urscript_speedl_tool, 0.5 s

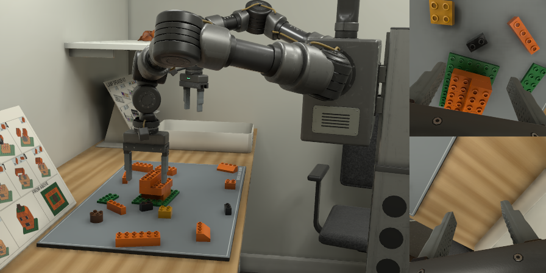R -37 267 1824, 0 100 0, -65 0 76, 61. L -145 373 1269, 0 100 1, -98 0 19, 84. Base. Camera 1242, 0 20 98, 100 -2 0

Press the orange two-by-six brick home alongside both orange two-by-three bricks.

speedl(in_tool([0.000, 0.000, 0.000, 0.00, 0.00, 0.00]), a=5) # right
rq_move(113) # right
speedl(in_tool([0.258, -0.053, 0.031, 0.01, 0.00, -0.35]), a=5) # left
rq_move(38) # left
set_base([0.000, 0.000, 0.000])
